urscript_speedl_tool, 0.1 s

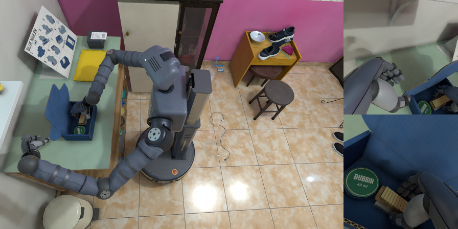R -466 1149 577, -4 100 0, -100 -4 -4, 45, tips 15 16 124, 21 76 125, 4 76 125, -13 77 121, -28 79 110. L -541 947 350, 21 69 70, 98 -17 -13, 31, tips 15 -24 124, 21 -70 125, 4 -70 125, -12 -71 122, -27 -72 109. Base. Camera 1184, 7 88 47, 100 -8 0

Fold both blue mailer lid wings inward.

speedl(in_tool([-0.021, -0.023, -0.207, 0.00, 0.00, 0.00]), a=5) # right
rq_move(136) # right
set_thumb([0.000, 0.000, 0.000]) # right
set_index([0.000, 0.000, 0.000]) # right
set_middle([0.000, 0.000, 0.000]) # right
set_ring([0.010, 0.005, -0.004]) # right
set_little([0.000, 0.000, 0.000]) # right
speedl(in_tool([0.000, 0.000, 0.000, 0.00, 0.00, 0.00]), a=5) # left
rq_move(172) # left
set_thumb([0.000, 0.000, 0.000]) # left
set_index([0.000, 0.000, 0.000]) # left
set_middle([0.000, 0.000, 0.000]) # left
set_ring([0.000, 0.000, 0.000]) # left
set_little([0.000, 0.000, 0.000]) # left
set_base([0.000, 0.000, 0.00])
